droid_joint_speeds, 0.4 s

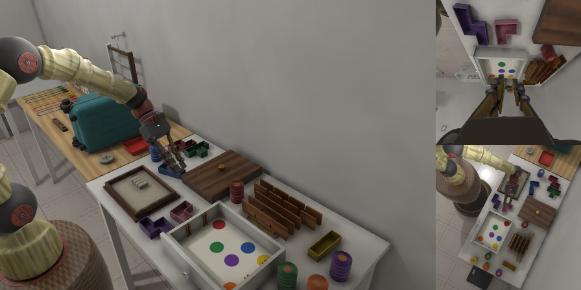R joints -12 -12 60 81 -45 68 -54, 520 -78 237, 1 -67 -74, 100 1 0, 20. Torso joints 190. Base. Camera -39 -839 880, 60 60 -52, 68 -73 -6

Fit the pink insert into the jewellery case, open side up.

[0.01, 0.00, 0.01, -0.01, 0.00, -0.01, 0.00, 0.85, -0.096, 0.000, 0.000, 0.000]
